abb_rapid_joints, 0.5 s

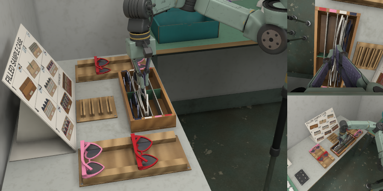R joints 38 101 -78 104 -73 97 -43, 677 142 113, -4 6 -100, 93 37 -1, 4. Torso joints 618. Base. Camera 582 1171 693, 8 -85 -52, -100 -7 -3
MoveAbsJ [38.0,101.2,-77.7,104.0,-72.6,96.6,-43.1], vmax, fine, tool0;
g_MoveTo 3.6;
Set_torso [618.1];
Set_base [0.0,0.0,0.0];

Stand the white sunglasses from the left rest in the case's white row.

MoveAbsJ [38.2,98.7,-80.9,105.6,-75.8,93.9,-43.0], vmax, fine, tool0;
g_MoveTo 0.0;
Set_base [-0.2,0.2,0.0];
